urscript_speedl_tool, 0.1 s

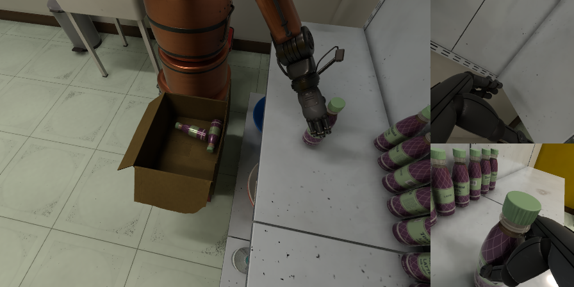R 297 449 316, 58 81 -6, -10 0 -99, 41, tips 12 13 104, 18 66 105, 3 68 106, -10 66 102. L 288 301 893, 0 100 0, -98 0 20, 81, tips 13 10 103, 18 -89 104, 3 -89 105, -11 -90 102. Camera 1191, 0 87 49, 100 0 0

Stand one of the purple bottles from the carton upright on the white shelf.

speedl(in_tool([0.000, 0.000, 0.000, 0.00, 0.00, 0.00]), a=5) # right
rq_move(172) # right
set_thumb([0.000, 0.000, 0.000]) # right
set_index([0.000, 0.000, 0.000]) # right
set_middle([0.000, 0.000, 0.000]) # right
set_ring([0.000, 0.000, 0.000]) # right
speedl(in_tool([0.000, 0.000, 0.000, 0.00, 0.00, 0.00]), a=5) # left
rq_move(0) # left
set_thumb([0.000, 0.000, 0.000]) # left
set_index([0.000, 0.000, 0.000]) # left
set_middle([0.000, 0.000, 0.000]) # left
set_ring([0.000, 0.000, 0.000]) # left
